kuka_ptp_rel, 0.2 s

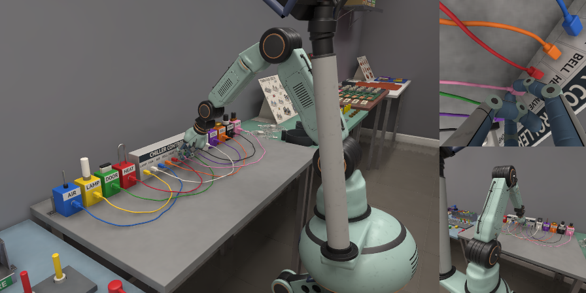R joints 0 16 111 5 11 -7, 558 0 861, 52 1 -86, 86 3 52, 19, tips 0 28 101, 12 2 143, -11 2 142. Torso joints 149. Base. Camera -253 933 1354, 53 -77 -34, -82 -57 1

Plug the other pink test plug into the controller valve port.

PTP_REL {A1 0.07, A2 0.54, A3 -0.93, A4 0.03, A5 0.41, A6 -0.07}
GRIP(3.6)
